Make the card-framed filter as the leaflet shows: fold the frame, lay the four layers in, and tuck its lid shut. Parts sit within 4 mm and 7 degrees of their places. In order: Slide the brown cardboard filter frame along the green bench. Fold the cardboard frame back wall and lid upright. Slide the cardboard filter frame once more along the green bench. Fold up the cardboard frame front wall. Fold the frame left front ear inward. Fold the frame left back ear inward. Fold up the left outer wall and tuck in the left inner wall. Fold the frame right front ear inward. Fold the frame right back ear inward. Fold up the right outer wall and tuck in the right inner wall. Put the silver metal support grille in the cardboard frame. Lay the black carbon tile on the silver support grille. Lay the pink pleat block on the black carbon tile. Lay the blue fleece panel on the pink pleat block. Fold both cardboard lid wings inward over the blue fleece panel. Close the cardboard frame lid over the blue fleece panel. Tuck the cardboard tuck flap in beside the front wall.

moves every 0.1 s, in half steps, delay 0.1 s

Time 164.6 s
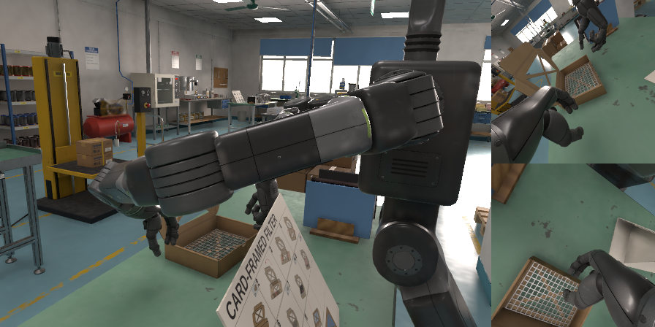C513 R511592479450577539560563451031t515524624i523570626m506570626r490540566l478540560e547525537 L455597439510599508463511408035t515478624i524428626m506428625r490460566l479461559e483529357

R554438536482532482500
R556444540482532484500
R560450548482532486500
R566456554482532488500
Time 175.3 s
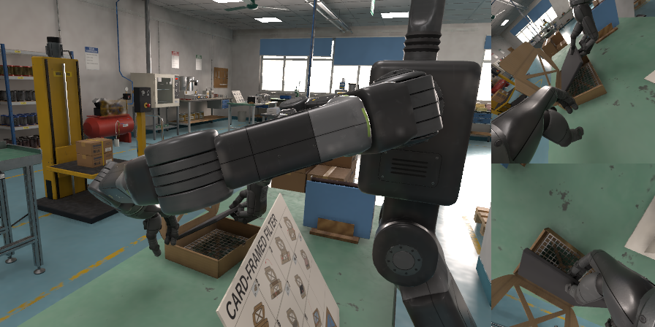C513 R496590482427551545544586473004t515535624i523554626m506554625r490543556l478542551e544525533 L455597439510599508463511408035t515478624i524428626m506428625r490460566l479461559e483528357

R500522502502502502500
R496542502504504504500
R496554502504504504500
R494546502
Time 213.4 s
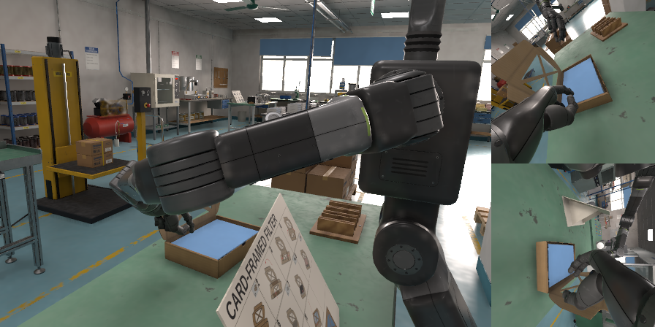C513 R506580531443582492514501401035t515522624i524571625m507572625r490540566l478539559e602527562 L458598443510599508466510406000t533422595i529390621m505460564r490462558l478462555e484529357

L484496472
hold
hold
L502498500
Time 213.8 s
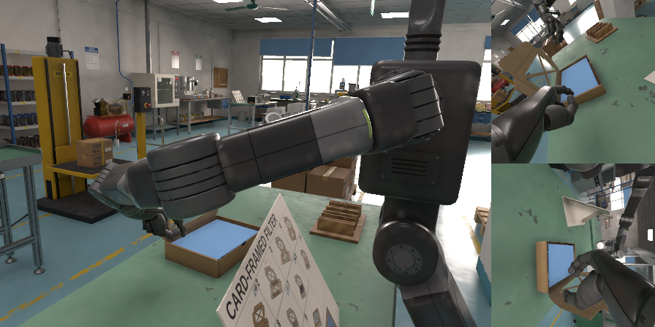C513 R506580531443582492514501401035t515522624i524571625m507572625r490540566l478539559e602527562 L455597439511599507464511407000t533422595i529390621m505460564r490462558l478462555e484530357

Lt499505506i499501501m500501503
Lt497524522i498502502m500502519r500500501
Lt491560532i496503503m500477551r500500502l500500501
Lt487574523i496504503m500446556r500499505l501499503
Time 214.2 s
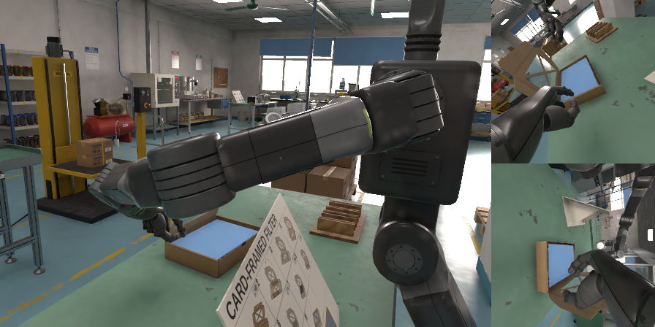C513 R506580531443582492514501401035t515522624i524571625m507572625r490540566l478539559e602527562 L455597439511599507464511407006t530447617i527391623m505461589r490463559l478462555e484530357

Lt486562507m501436537l501500503
Lt490537496m501455510
Lm501479500l500500501
Lm500493499r500499501l500499501
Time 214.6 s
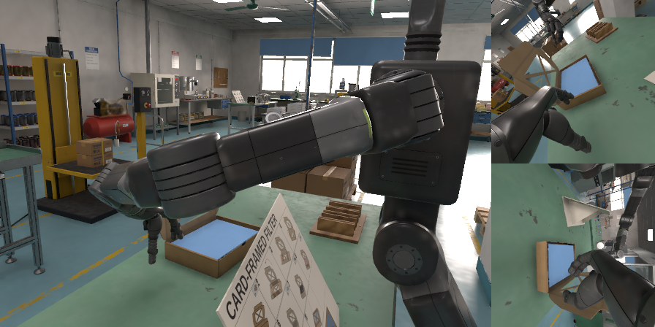C513 R506580531443582492514501401035t515522624i524571625m507572625r490540566l478539559e602527562 L455597439511599507464511407096t516508624i524396625m506398626r490462563l479462558e484530357

R496498500 L502496498500502502500t499497500i500502500m500502499r500498503l500499502
R464500516498496502500 L504490504504510508500t499490501i500507500m500509499e498492500
R426500536498492502500 L504480508510522514500t500486501i500510500m500512500e498490500
R398504548498488502500 L504474514516528518500t500487500i500508499m500513500
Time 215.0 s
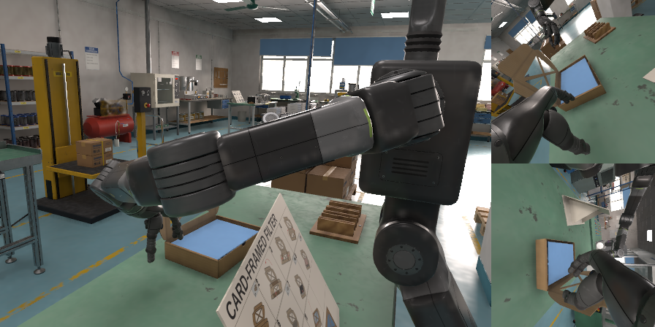C513 R500580534443581490517500401035t515522624i524572625m507572625r490540566l478539559e595529561 L456596440506599509457511410083t515502624i524405626m506403625r490460566l478461560e484529357

R394504546500488502500 L504474514518530520500t500488500i500509499m500513500
R426502530 L506474512518530522500t500488500i500511500m500512500
R470498512502496500500 L506474510516530522500t500486500i500512500m500512500
L508474510516530520500t500488500i500512500m500512500
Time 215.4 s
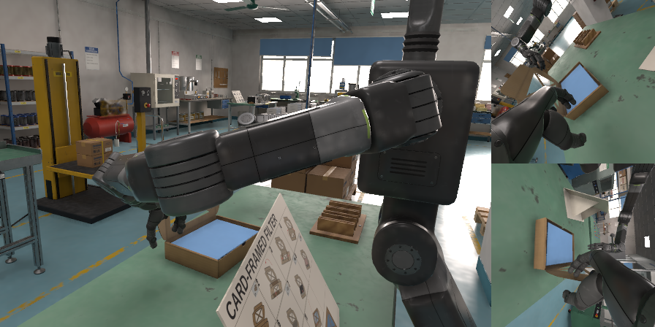C513 R485581541443581486522499403035t515522624i524571625m507572625r490540566l478539559e579531556 L455592443497598519441514421057t515488624i524416625m506417625r490460566l478461560e484528356

L508474512516530520500t500499500i500501500m500501500
L506476514516530520500t501488498i500507499m500506499r500500498l501500498
L502478514516532520500t500499500i500504500m500504500r500501500l501500500
L502478512516530520500t500498500r500500501e496498508
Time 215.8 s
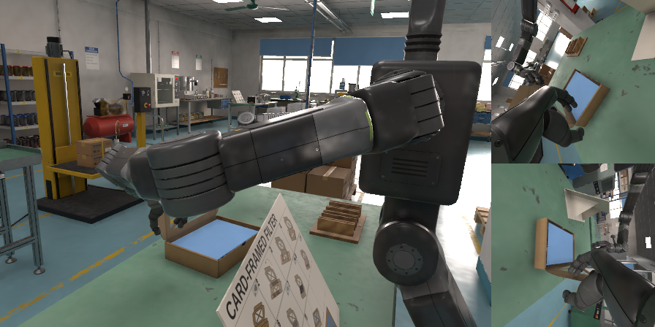C513 R485581541443581486523500403035t515522624i524571625m507572625r490540566l478539559e578531556 L456586446488594532422511438034t516476624i524426625m506427625r490460565l479461559e484529357

R500498498 L502478510518530520500t500495499i500503500m500502500r500500501l501500500e498492502
L502476510518530522500t501481495i499509498m500508497r500500497l500500498e498496504
L500478510516530520500t500499500i500501500m500501500r500500499l500500499
L492480518514528518500t499508502m500498501r500500501l500500501
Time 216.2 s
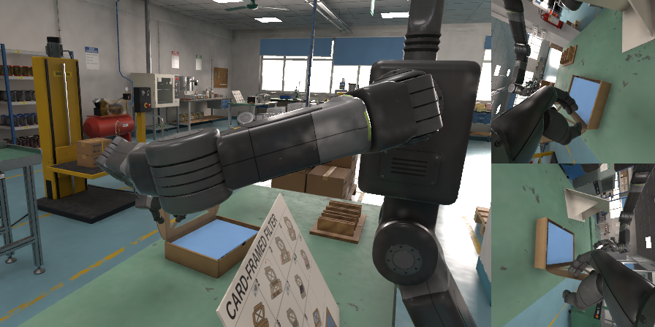C513 R485581541443581486523500403035t515522624i524571625m507572625r490540566l478539559e578531556 L456582449483587546410505456019t516466622i523432624m506433623r490460564l479461558e483528357

L482486524512526516500
L462490538510524512500
L446496548508520508500
L440500554504514504500
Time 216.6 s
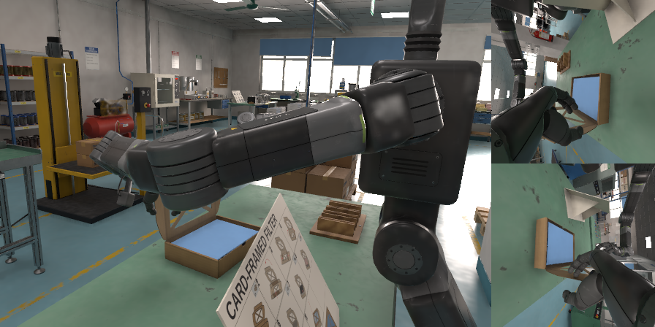C513 R485581541443581486523500403035t515522624i524571625m507572625r490540566l478539559e578531556 L449580456484582555404501472034t515478625i524428625m506428625r490460566l479461560e481529368

L440502552502510502500
R502496496 L448502550502508502500
R492496480 L476500548
R480496462e482498494 L508498548e504492550
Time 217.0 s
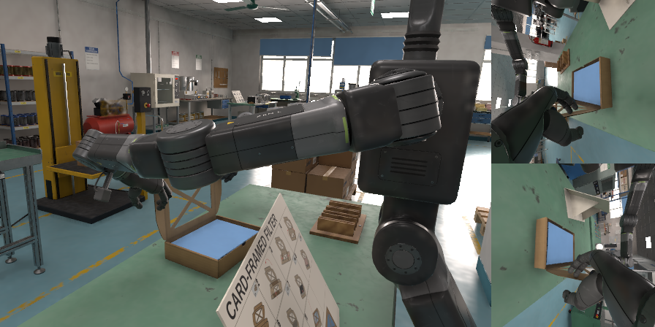C513 R484581540443581486523500403035t515522624i524571625m507572625r490540566l478539559e578531556 L440581467487581557402501478034t515478625i524428625m506428625r490460566l479461560e480529390

R474496452500504500500 L528498542498496502500
R478496452500508500500 L530498536498492500500
R488496466500518498500 L524498522496480500500
R500498478500530496500 L518496508496470498500
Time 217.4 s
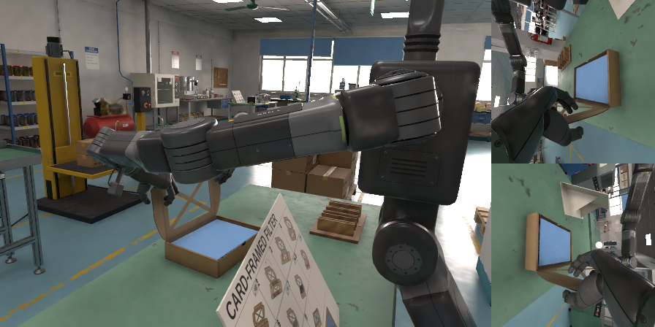C513 R480581532443581489517500402035t515522624i524572625m507572625r490540566l478539559e576531555 L444581474484582555404500472034t515478625i524428625m506428625r490460566l479461560e480529390

R508496486500538494500 L516496498494462498500
R510494486500540494500 L516496496496460498500
R508494488500540494500 L514496496496460498500e498490450
R506496486500538494500 L512496496496460496500e498484458
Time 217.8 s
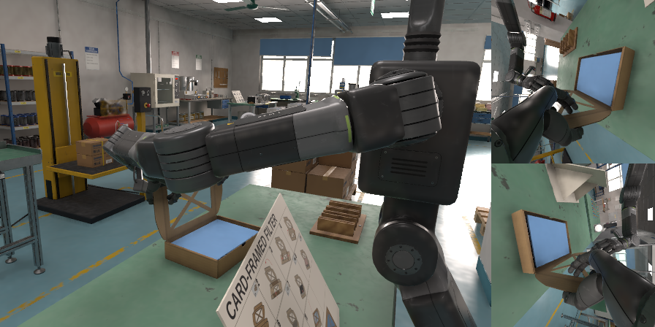C513 R481581530446584504491500400036t515521624i524572625m507572625r490540566l478539559e582530558 L446581474472584546414499448035t514479625i524428625m506428625r490460566l479461560e480529379

R506496480500538494500 L518494500496462496500t501500500r500500499
R508496474498536494500e512474510 L528496502496464496500
R508494464498530496500t501502500 L536494506498470496500
R508492458498522496500t501504500l501499500 L540494508498478498500t501498499
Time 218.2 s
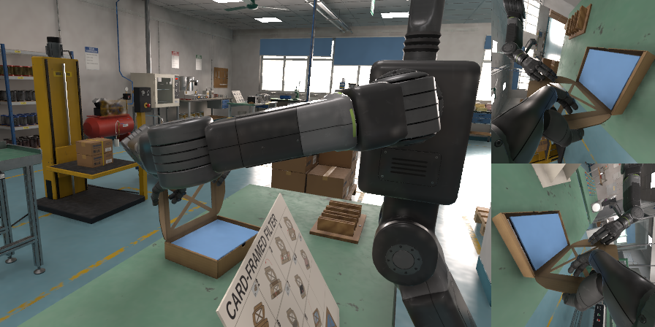C513 R483581527451586516468500405039t515518625i524572625m507572625r490540566l479539559e585525560 L450581474464586536429499429038t515481625i524428625m506428625r490460566l479461560e479525372

R504494452 L542496514t500496499
R498496452500506498500t500507499 L542496522500496500500t500495499
R488496454 L536498530t499494499
R478496456500500500500t500508499l500501500 L530496536t499493499
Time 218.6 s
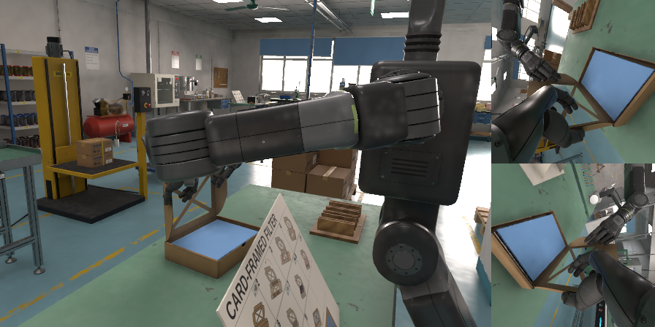C513 R483580519454587519462500407038t516519625i524572625m507572625r490540566l479538559e583524560 L457580478462586533433499426039t515482624i524428625m506428625r490460566l479461560e479523373

R482496470 L518496528t500492499
L510496514
R500498494t499506499 Lt500493499
Lt499494500
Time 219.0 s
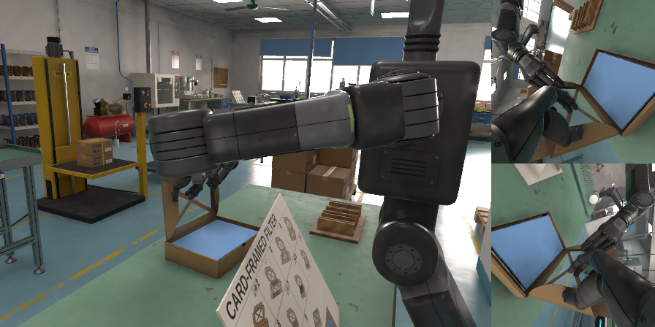C513 R480580515454587518463500407035t516522624i524572625m507572625r490540566l479539559e580525559 L459580481463587533433500426034t516478624i524428625m506428625r490460566l479461560e479523376

hold
Lt499497500
Rt499504500
Rt499503500 Lt499499499
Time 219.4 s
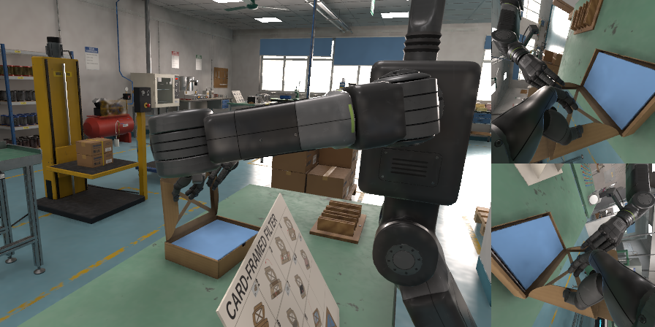C513 R480580515453587518463500407033t515523624i524572625m507572625r490540566l479539559e580525558 L459580481463587533433500426032t515475624i524428625m506428625r490460566l479461560e479523376

R518496500 L506498484t499499500e500492486
R546496502 L514496460t499500500e502488462
R570494494502492500500t500502500 L516494432500496498500e506486434
R578494478502482502500t501501500 L512494418500494498500e512490420
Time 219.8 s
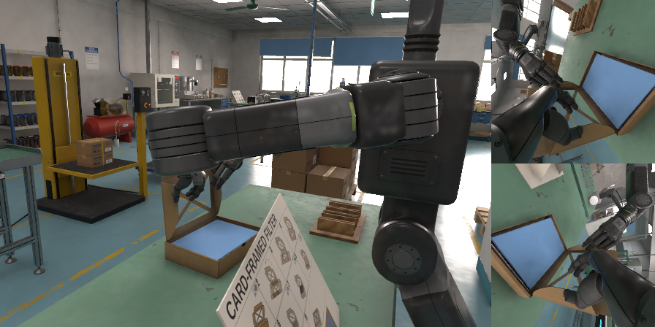C513 R485580516453587518463500407032t514524624i524571625m507572625r490540566l479539559e583524560 L461580477462587533433500426033t514476624i524428625m506428625r490460566l479461560e479522373

R574492464504472504500t501498500 L500492410498488496500t500507500i500495500m500494500e514488422
R564492456504466504500t501497500 L488490412498484494500t501513500i500489500m500489500e518488424
R544488456510464502500t500497500 L476482432498480490500t501518500i500484500m500485500
R522484464518466500500 L468472460498478484500t501518500i500483500m500483500
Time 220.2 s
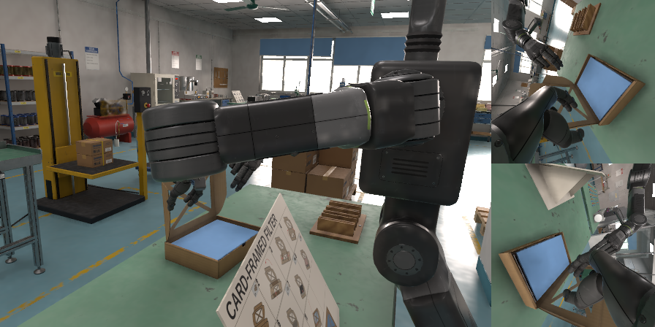C513 R499578508448585511484503401034t515523624i524572625m507572625r490540566l479539559e593523562 L460578459463588529441502419055t515488624i524418625m506418625r490460566l479461560e482519355

R500476472524470500500 L460462486496476478500t500513500i500488500
R484474480530474498500 L456456498496472474500
R474470484534476498500 L454454504496472474500
R472470486536476498500 L454454506496472474500
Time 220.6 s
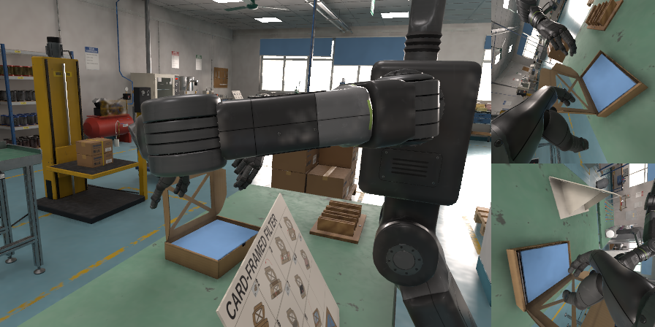C513 R498575504446583515501519402035t515522624i524572625m507572625r490540566l479539559e587521561 L453572457472593522455507411080t515501624i524406625m506406625r490460566l479461560e482517355

R472468486534476498500e434464482 L454456504496472474500
R474470486534476496500 L454456504496472474500
R474470486534478496500 L454456502498472476500
R472470486536476498500 L452456502498472476500e490474534
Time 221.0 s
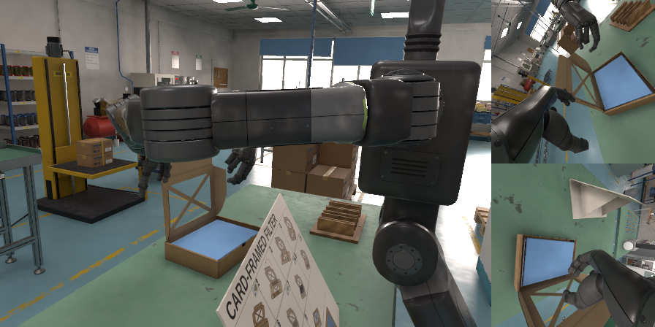C513 R492569502444579525517540410035t515522624i524572625m507572625r490540566l479539559e574515558 L444564458485598515474511404080t515501624i524406625m506406625r490460566l479461560e480513360

R472470488536476498500 L452458502496472474500e494476534
R472470490534476498500 L452460502496472474500e490480544
R474468490534476498500 L464470500498478480500
R472468492534476498500 L482482500
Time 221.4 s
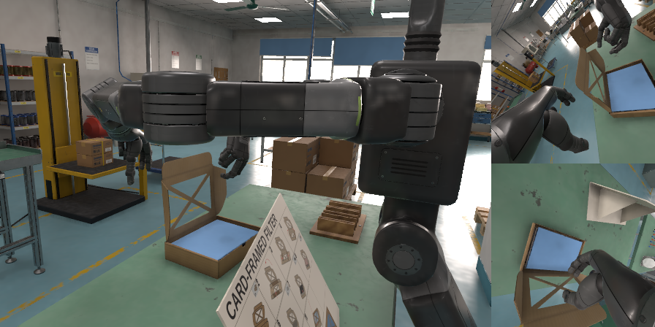C513 R486563500440573534531559426035t515522624i524571625m507572625r490540566l479539559e563508552 L435557458500599512494512401080t515501624i524406625m506406625r490460566l479461560e478509367

R472466492536478498500 L498492500500496498500
R472468492536478498500
R472470492534476498500
R470470496532476496500
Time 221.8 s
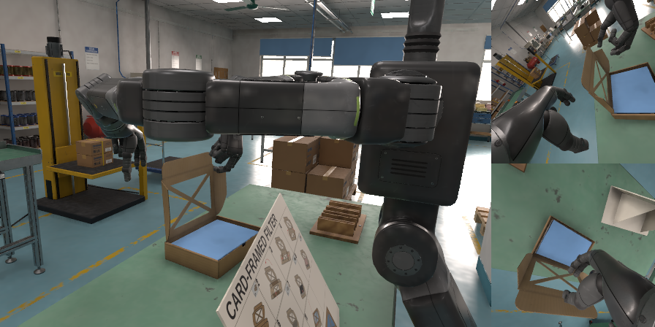C513 R479556498435564541543575450035t515522624i524572625m507572625r490540566l479539559e551500543 L433555458502599512498512401080t515501624i524406625m506406625r490460566l479461560e478509369

R460476506526480494500
R448484518518484490500
R434494534504490484500
R420504546494494478500e458510452
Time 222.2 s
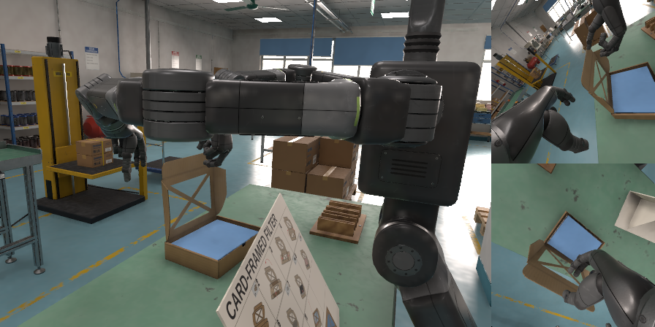C513 R469553501434563541553577466035t515522624i524572625m507572625r490540566l479539559e544498535 L433555458502599512498512401080t515501624i524406625m506406625r490460566l479461560e478509369

R434506542490498480500e466512458
R466504524e480504474
Re496504494
hold
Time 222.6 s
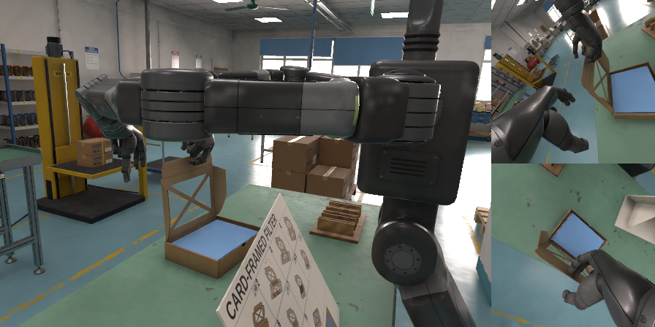C513 R460555507441571537561570463035t515522624i524572625m507572625r490540566l479539559e540499530 L433556458502599512498512401080t515501624i524406625m506406625r490460566l479461560e478508369

hold
hold
hold
hold
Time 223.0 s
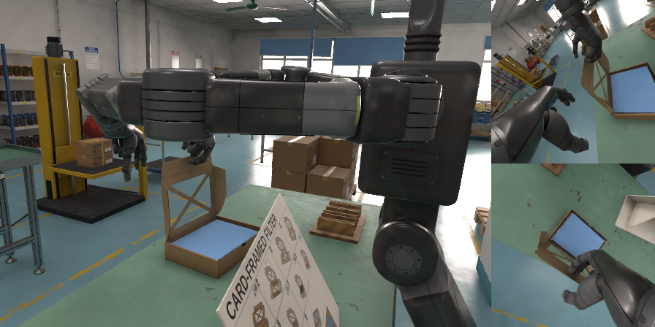C513 R461555507440571537560571463035t515522624i524572625m507572625r490540566l479539559e540499530 L433555458502599512498512401080t515501624i524406625m506406625r490460566l479461560e478508368

R502498500
R504498502
hold
hold
hold
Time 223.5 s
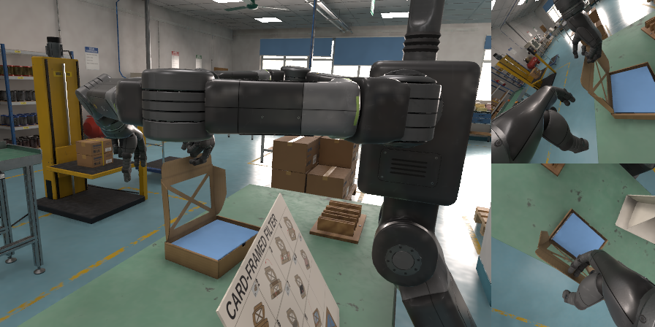C513 R460555507440571538560571463035t515522624i524572625m507572625r490540566l479539559e540499530 L433555458502599512498512401080t515501624i524406625m506406625r490460566l479461560e478508368

R506522500502500504500
R508544498504500508500
R512550496508500516500
R512536494512500522500
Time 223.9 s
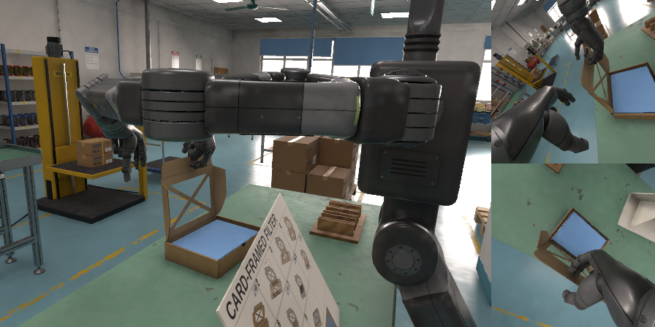C513 R461559507439569538559573464035t515522624i524572625m507572625r490540566l479539559e540501531 L433555458502599512498512401080t515501624i524406625m506406625r490460566l479461560e478508368

R516520492518500528500
R518510490520500534500
R518504490522500536500
R516506492522500536500
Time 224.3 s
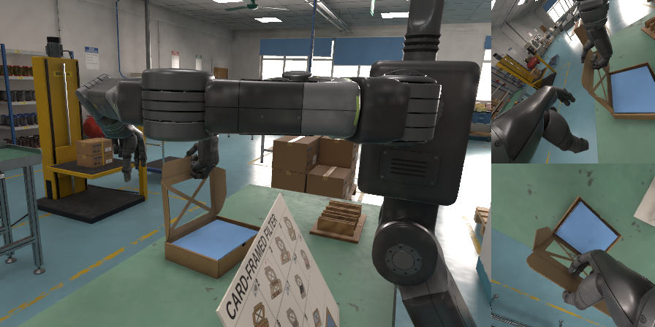C513 R463564505426549546542587474036t515521625i524572625m507572625r490540566l479539559e544503535 L433555458502599512498512401080t515501624i524406625m506406625r490460566l479461560e478508368

R512510494524500536500e500500500
R512514496524500536500
R512516494524500536500t500503500
R514520494522500538500t500504499
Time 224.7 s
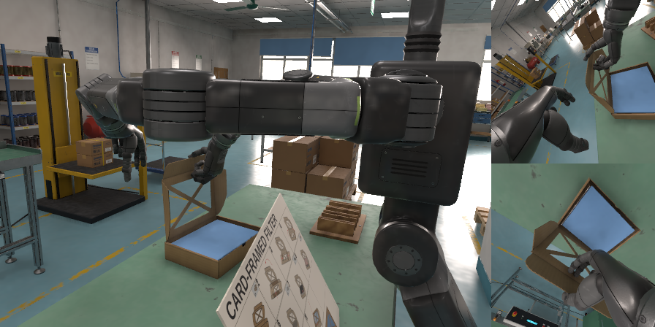C513 R465565504417523551520597488037t515518625i524571625m506571624r490540566l479539559e543504535 L433555458502599512498512401080t515501624i524406625m506406625r490460566l479461560e478509369

R512522494522500538500t500506499
R512524496524500536500t500507499i499502501m500502501
R510526496524500536500i499500500m500500501
R510530496524500536500t501512498i499497500m500497499r500500498l500500498
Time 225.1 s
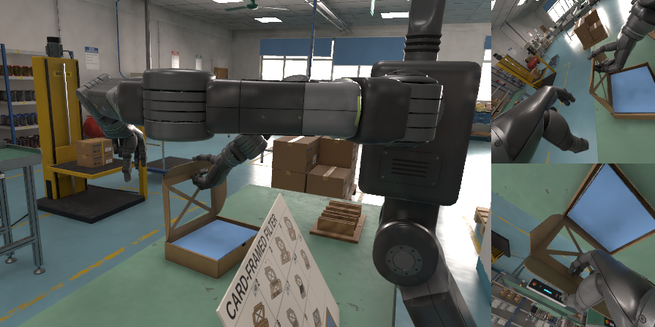C513 R466567503415494553495600503039t515517625i524571625m506572625r490540566l479539559e541511532 L433555458502599512498512401080t515501624i524406625m506406625r490460566l479461560e478509369

R508534498522500534500t501517497i500494499m500494498r500500497e490564478
R508536498520500530500m500495498r500500497l500500497e498576482
R506542500514500522500t499499501i501504501m500503501r500500502l500500502e508582488
R504546502510502514500t499495501r500500502l500500502e512576490
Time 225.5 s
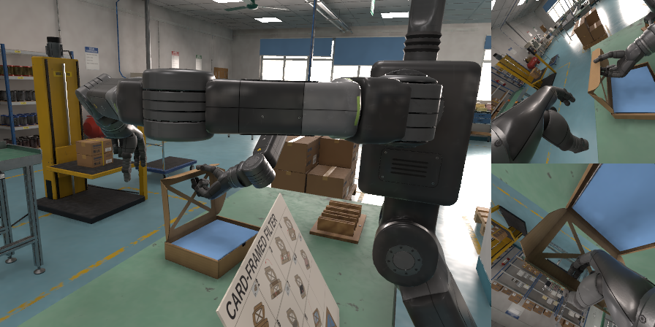C513 R467572502419469550473595516025t516526623i523566624m506566624r490540563l479540557e540524529 L433555458502599512498512401080t515501624i524406625m506406625r490460566l479461560e478508369

R504534502t498496501e508550492
R504518502
R502506502502500500500t499506499m500501500
R502502502t499508499
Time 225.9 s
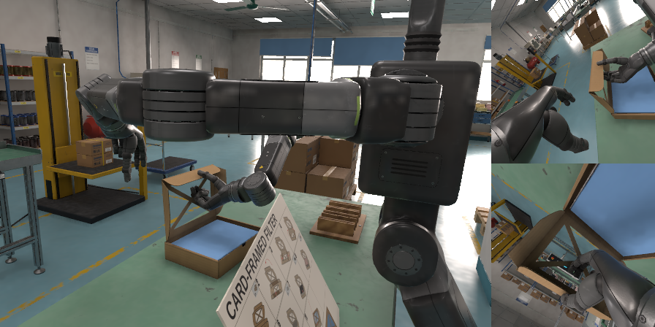C513 R468577502421464549469593518042t515515625i524572626m506571625r490540566l479539559e541530528 L433556458502599512498512401080t515501624i524406625m506406625r490460566l479461560e478509369

Rt499510499
Rt499510499
Rt499511499
R504492502498500494500t499511498
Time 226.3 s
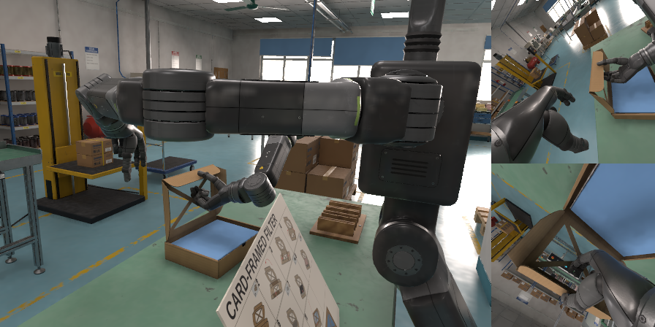C513 R468577502421463549469593519040t515517625i524572626m507572625r490540566l479539559e541530528 L433555458502599512498512401080t515501624i524406625m506406625r490460566l479461560e478508369

R508470498492502484500t499511498
R514450494484502472500t499510498
R522442488480502466500
R532444484478500464500
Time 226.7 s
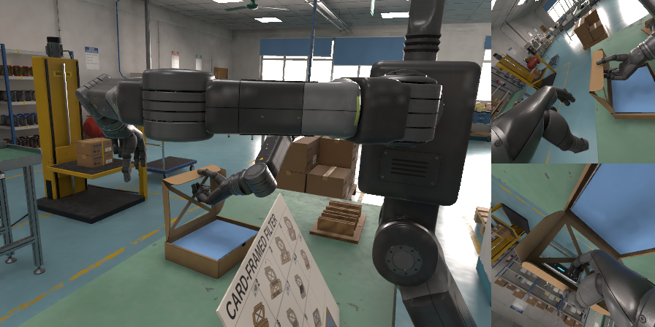C513 R469573501418473551477596514032t515525624i524572626m507572625r490540566l479539559e542525531 L433556458502599512498512401080t515501624i524406625m506406625r490460566l479461560e478509369

R540450478476500460500t500502500
R544456476474502458500t500497501
R546462474470504458500t501494501
R544468482466510464500t501491501i500503500m500503500
